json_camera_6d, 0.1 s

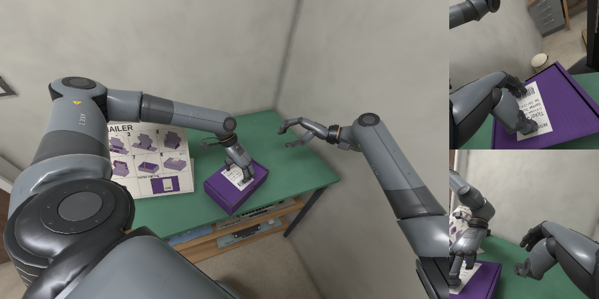R 228 -44 617, -68 43 60, -42 -89 16, 37, tips 17 20 123, 26 73 125, 6 74 124, -15 73 121. L 49 95 654, -4 68 73, -81 -45 37, 64, tips 17 -6 124, 27 -87 125, 6 -87 124, -13 -41 67. Base. Head 32 45. Camera 616, 0 -71 -71
{"right": {"position": [0.228, -0.044, 0.617], "rotation": [-0.605, 0.137, -0.785, -0.416, -0.895, 0.164], "gripper": 0.037, "thumb": [0.017, 0.020, 0.123], "index": [0.026, 0.073, 0.125], "middle": [0.006, 0.074, 0.124], "ring": [-0.015, 0.073, 0.121]}, "left": {"position": [0.049, 0.095, 0.654], "rotation": [-0.582, 0.581, -0.570, -0.812, -0.452, 0.369], "gripper": 0.064, "thumb": [0.017, -0.006, 0.124], "index": [0.027, -0.087, 0.125], "middle": [0.006, -0.087, 0.124], "ring": [-0.013, -0.041, 0.067]}, "base": [0.000, 0.000, 0.000], "head": [0.556, 0.786]}

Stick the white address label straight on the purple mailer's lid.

{"right": {"position": [0.229, -0.044, 0.619], "rotation": [-0.605, 0.135, -0.785, -0.415, -0.894, 0.165], "gripper": 0.037, "thumb": [0.017, 0.020, 0.123], "index": [0.026, 0.073, 0.124], "middle": [0.006, 0.074, 0.124], "ring": [-0.015, 0.073, 0.121]}, "left": {"position": [0.046, 0.094, 0.666], "rotation": [-0.582, 0.578, -0.572, -0.811, -0.465, 0.355], "gripper": 0.065, "thumb": [0.017, -0.007, 0.123], "index": [0.028, -0.088, 0.125], "middle": [0.006, -0.087, 0.124], "ring": [-0.013, -0.041, 0.067]}, "base": [0.000, 0.000, 0.000], "head": [0.555, 0.786]}
